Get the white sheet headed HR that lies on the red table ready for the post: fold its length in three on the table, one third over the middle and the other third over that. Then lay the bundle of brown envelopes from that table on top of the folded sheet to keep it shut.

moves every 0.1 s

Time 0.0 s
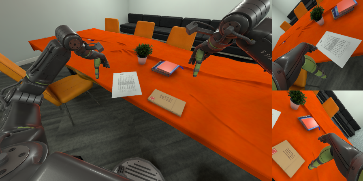C545 R568554346500600500528500596096t515488623i521606624m504606625r487607622l472604602e610539272 L451569364500600501472501404096t515512623i521394624m504394625r487393622l472396602e393565304

R501499499 L501499499
Rt507504501i500503499m500501500
Rt537527501i501509496m500509499r500504499
Rt558557487i503525486m500522495r499513495l497504497
Rt551582467i505530479m500539482r497528485l494509493
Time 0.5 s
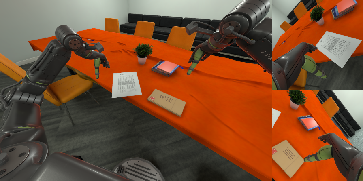C545 R568554346500600500528500596089t552512624i522615620m504616624r487612620l471605602e610539272 L451569364500600501472501404096t515512623i521394624m504394625r487393622l472396602e393565304

Rt511588453i505530475m500535479r496531480l490516486
Rt486562464i503516485m501522484l491516485
Ri501508491m501509491r498511489l493513487
Rt487510496l497505494
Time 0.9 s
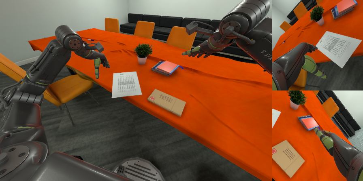C545 R568554346500600500528500596033t564599577i526642600m504652604r483642600l461620589e610539272 L451569364500600501472501404096t515512623i521394624m504394625r487393622l472396602e393565304

Rt492505498i500501499l499503496 Lt500499500i500501500m500501500r500501500l500501500
R493504496501499500500i500501499r499501499 L503501505501502501500t500489501i500512501m500512500r500512500l500509505
R481510492502498500500 L508506514501505502500i500513501l500508504
R470517490503498500500t498501499i500501498 L514512526502509502500t500485501i500513501m500512500r500512500
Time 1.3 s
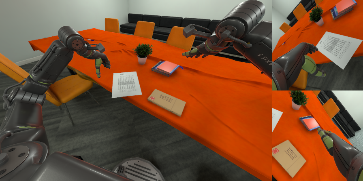C545 R565555345500600501527499596029t557603575i526642600m505653602r482645597l460623585e610540273 L452570366499600501470501405089t515506624i521402625m504401625r488400622l472400605e395565306

R462522488504497500500t501500499 L519517536503512503500t500487500i500512500m500512500r500512500l501510504
R457525485505496499500t500500499 L521520542504514504500t500487500i500511500m500512500r500512500l500513502
R454527484505495499500i500501499 L523521545504515504500t500495500i500509500m500511500r500511500l500508501
R453528484505495500500t499500500i500501499 L523521545504515504500t500489500i500503500m500502500r500506500l500504500
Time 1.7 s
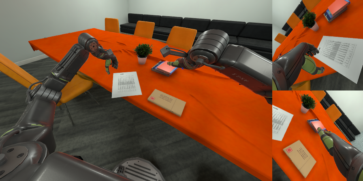C545 R545567340501600509521491597028t556604574i526640601m505653602r482645597l460623585e606545277 L461579385494600506450502413057t515489624i521418626m504417625r488417622l473417610e406569314

R452528484505496500500 L523521544505515504500t500496500i500503500m500504500r500503500l500501500
R452528483505496500500i500502498 L523521545505515504500t500488499i500506499m500503499
R453528483505495500500i501503496 L522521545505514504500t502477495i500515497m500509498r500501500
R453527484505495500500 L521522542505514504500t500503500i500499500m500501500
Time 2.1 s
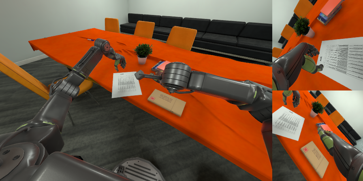C545 R527578334501599516515484598028t555604574i526642600m505653602r482645597l460623585e595550285 L469588402491599512434503425043t515481624i521423625m504421625r488419622l473418610e423569322

R452527484505496499500i500501499e464496519 L518525536505515504500
R452527484505496499500i500500499e460489518 L512526524504513503500t499515502
R452527484505495500500i500501499e458500516 L505524510504509502500
R452528484505495500500i500501498e455506514 L501516501503505500500
